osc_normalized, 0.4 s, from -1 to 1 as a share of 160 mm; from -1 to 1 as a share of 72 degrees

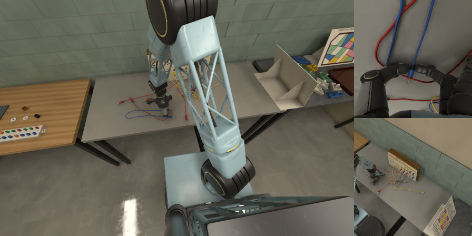R 567 202 3, 4 -7 -100, 100 6 4, 11, tips 0 -20 157, 30 125 157, 0 14 160, -30 125 157. Base. Camera 8 193 781, 52 -8 -85, -14 -99 0

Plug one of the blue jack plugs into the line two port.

[0.001, 0.001, 0.016, 0.000, 0.000, 0.000, 1.00, 0.000, 0.040, -0.029, 0.000, -0.040, 0.033, 0.000, -0.077, -0.051, 0.000, -0.029, 0.026, 0.000, 0.000, 0.000]
